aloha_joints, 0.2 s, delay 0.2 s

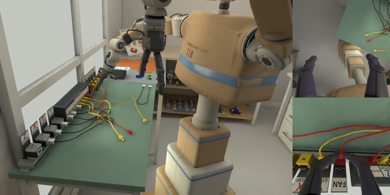R joints 76 74 -107 89 -37 -19 35, 423 -558 56, 42 -17 -89, 41 91 2, 7, tips 0 -12 146, 0 11 146. L joints 140 13 -119 97 -69 45 -100, 377 161 363, 0 0 -100, 0 -100 0, 126, tips 0 75 146, 0 -74 147. Torso joints 555. Base. Camera 623 712 583, -36 -84 -42, -93 37 5
[2.444, 0.233, -2.082, 1.696, -1.196, 0.791, -1.746, 1.00, 0.000, 0.075, 0.146, 0.000, -0.074, 0.147, 1.334, 1.286, -1.863, 1.558, -0.643, -0.334, 0.612, 0.05, 0.000, -0.012, 0.146, 0.000, 0.011, 0.146, 0.555, 0.000, 0.000, 0.000]

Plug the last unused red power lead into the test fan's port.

[2.444, 0.234, -2.081, 1.697, -1.196, 0.791, -1.746, 1.00, 0.000, 0.075, 0.146, 0.000, -0.074, 0.147, 1.334, 1.262, -1.858, 1.513, -0.644, -0.315, 0.602, 0.00, 0.000, 0.006, 0.137, 0.000, -0.016, 0.131, 0.555, 0.000, 0.000, 0.000]
